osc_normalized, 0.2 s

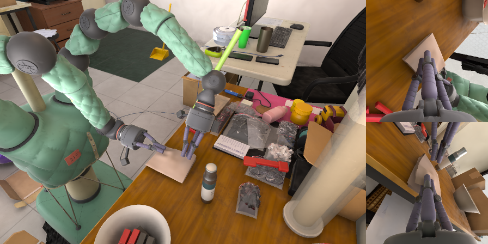R 525 97 22, 99 10 -8, 10 -13 99, 3. L 624 102 53, 0 -64 -77, 8 -76 64, 12. Camera 846 -292 582, -39 65 -65, 85 52 0

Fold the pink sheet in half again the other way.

[0.002, 0.001, 0.001, 0.000, 0.000, 0.000, 0.73, 0.010, 0.009, -0.092, -0.029, -0.003, 0.008, 0.76]
